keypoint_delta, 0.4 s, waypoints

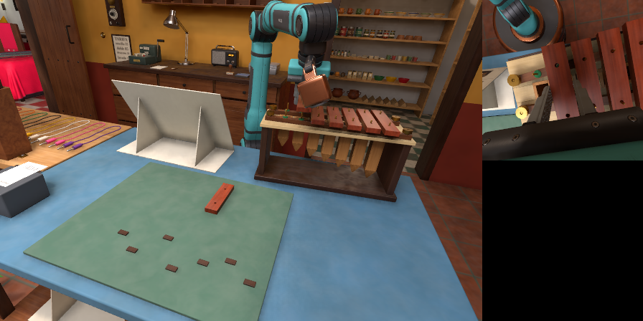R 203 205 800, 8 94 33, 97 0 -23, 35. Base. Camera 1248, 2 47 88, 100 -4 0

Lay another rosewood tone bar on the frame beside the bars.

R500511500505500499495500501 B500500500
